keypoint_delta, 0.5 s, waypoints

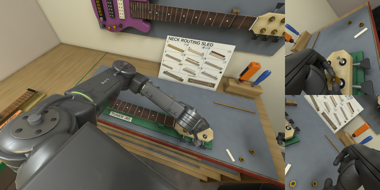R 490 434 91, 0 100 0, 8 0 100, 18, tips 14 18 90, 14 61 91, 5 36 62, -8 34 55, -18 33 50. L 262 540 195, 4 100 -2, -95 3 -30, 9, tips 13 -19 91, 16 -44 92, 6 -37 55, -9 -35 48, -18 -35 44. Base. Head 33 52. Camera 617, 0 79 61, 100 0 0

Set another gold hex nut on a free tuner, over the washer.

R500500500500500496500500505t500500500i501500500m500500500r500500500l500500499 L500511500508499503491500497t500498499i501506496m500500500r501501501l501501501 B500500500 E495498
